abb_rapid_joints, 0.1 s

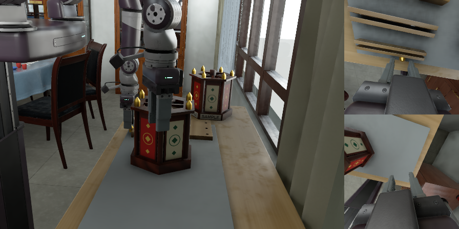R joints 14 37 20 100 1 22 -41, 432 -282 231, 0 0 -100, 44 -90 0, 40. L joints -2 29 93 62 8 -2 -6, 273 184 42, -1 1 -100, 1 -100 -1, 38. Torso joints 948. Base. Camera 497 -927 471, -5 94 -32, 100 7 4
T_ROB_R: MoveAbsJ [14.2,37.3,20.3,100.4,0.6,21.9,-40.9], vmax, fine, tool0;
T_ROB_R: g_MoveTo 40.0;
T_ROB_L: MoveAbsJ [-1.5,28.8,92.5,61.7,8.4,-2.5,-6.2], vmax, fine, tool0;
T_ROB_L: g_MoveTo 37.8;
Set_torso [947.8];
Set_base [0.0,0.0,0.0];

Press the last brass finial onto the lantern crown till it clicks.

T_ROB_R: MoveAbsJ [14.2,38.0,18.8,101.4,0.7,21.6,-40.9], vmax, fine, tool0;
T_ROB_L: MoveAbsJ [-1.4,34.6,89.7,60.7,2.2,-4.8,-0.1], vmax, fine, tool0;
Set_base [0.1,0.1,0.0];
